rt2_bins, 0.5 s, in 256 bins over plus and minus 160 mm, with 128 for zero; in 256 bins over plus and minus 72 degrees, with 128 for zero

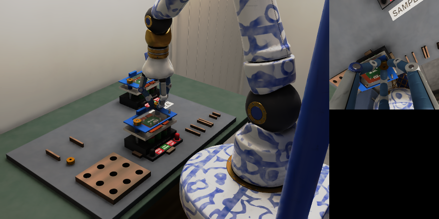R 436 -84 125, 0 1 -100, -88 -47 0, 18, tips 0 -17 147, 14 8 145, -15 8 146. Base. Camera -161 666 630, 53 -70 -48, -79 -61 2

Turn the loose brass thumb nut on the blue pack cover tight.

0 128 128 128 128 128 97 250 128 128 128 128 128 128 128 128 128 128 128 128
